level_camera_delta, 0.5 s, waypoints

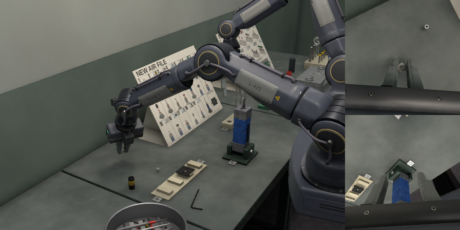R 209 539 1400, 6 95 -32, 98 0 20, 53. L -178 669 1226, -18 91 38, 91 0 41, 14. Base. Camera 721, -1 41 91, 100 2 0

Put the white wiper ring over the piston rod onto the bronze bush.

R500500500 L664410514500547500497 B500500500
